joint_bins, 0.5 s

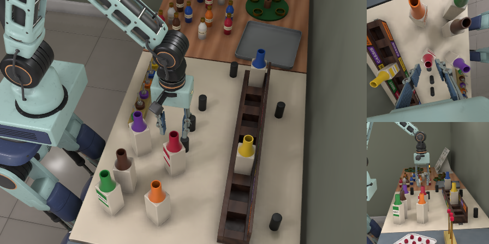R joints 2 12 -4 118 2 50 83, 430 -38 980, 0 1 -100, -100 0 0, 48. Torso joints 339. Base. Camera 606 -750 1903, -13 62 -77, 98 20 0

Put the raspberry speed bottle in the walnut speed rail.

128 138 128 134 129 112 126 15 128 128 128 128
